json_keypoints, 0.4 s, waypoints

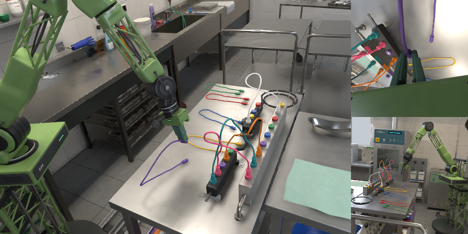R 791 -19 167, 26 -12 -96, -75 59 -28, 13. Base. Camera 887 -882 829, -11 84 -53, 99 6 -12
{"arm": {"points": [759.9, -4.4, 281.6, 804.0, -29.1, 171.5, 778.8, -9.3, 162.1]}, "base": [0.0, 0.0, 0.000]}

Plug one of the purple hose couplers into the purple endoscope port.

{"arm": {"points": [812.6, 6.1, 265.3, 852.8, -38.0, 160.7, 833.8, -36.2, 154.6]}, "base": [0.1, 0.2, 0.000]}
